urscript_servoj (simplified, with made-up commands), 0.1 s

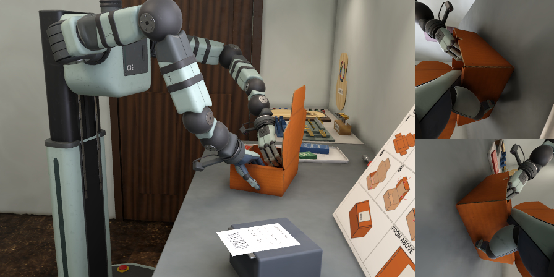R joints 105 15 8 96 -36 9 -107, 529 -103 18, 48 5 -88, 9 99 11, 4, tips 7 30 102, 17 46 103, 3 48 103, -10 49 101. L joints 79 42 73 95 20 5 -142, 538 95 20, 49 1 -87, -4 100 -1, 3, tips 11 -31 102, 19 -47 103, 4 -48 103, -10 -50 101. Torso joints 724. Base. Camera 736 -1059 390, -33 91 -25, 94 34 1
right: servoj([1.8406, 0.2654, 0.1360, 1.6676, -0.6224, 0.1548, -1.8722])
right: rq_move(243)
right: set_thumb([0.007, 0.030, 0.102])
right: set_index([0.017, 0.046, 0.103])
right: set_middle([0.003, 0.048, 0.103])
right: set_ring([-0.010, 0.049, 0.101])
left: servoj([1.3756, 0.7284, 1.2689, 1.6539, 0.3450, 0.0856, -2.4773])
left: rq_move(244)
left: set_thumb([0.011, -0.031, 0.102])
left: set_index([0.019, -0.047, 0.103])
left: set_middle([0.004, -0.048, 0.103])
left: set_ring([-0.010, -0.050, 0.101])
set_torso([0.724])
set_base([0.000, 0.000, 0.0000])

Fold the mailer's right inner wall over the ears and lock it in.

right: servoj([1.7715, 0.3271, 0.1418, 1.6121, -0.7336, 0.0940, -1.9123])
right: rq_move(255)
right: set_thumb([0.009, 0.033, 0.102])
right: set_index([0.021, 0.045, 0.103])
right: set_middle([0.004, 0.047, 0.103])
right: set_ring([-0.010, 0.049, 0.100])
left: servoj([1.3614, 0.7165, 1.2586, 1.6291, 0.3488, 0.0764, -2.4809])
left: rq_move(253)
left: set_thumb([0.017, -0.059, 0.087])
left: set_index([0.017, -0.033, 0.097])
left: set_middle([0.004, -0.041, 0.101])
left: set_ring([-0.010, -0.046, 0.100])
set_torso([0.723])
set_base([0.000, 0.000, 0.0003])
